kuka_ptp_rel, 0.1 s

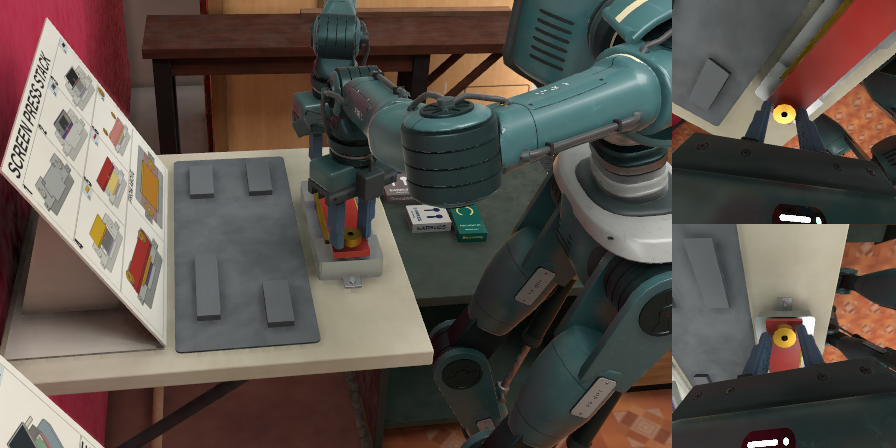R joints 73 34 -89 114 -106 88 -24, 377 -92 64, 1 0 -100, -97 -25 -1, 36. L joints 89 30 -106 114 82 -76 25, 371 83 65, 0 1 -100, -87 -50 0, 36. Torso joints 437. Base. Camera 529 1063 759, -12 -82 -57, -99 12 3

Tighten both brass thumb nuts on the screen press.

R: PTP_REL {A1 0.54, A2 -0.08, A3 -0.95, A4 -0.17, A5 0.10, A6 -0.82, A7 -11.30}
L: PTP_REL {A1 -0.83, A2 0.17, A3 0.59, A4 -0.14, A5 -0.38, A6 -0.40, A7 11.18}
SET_torso({t1 2.0})
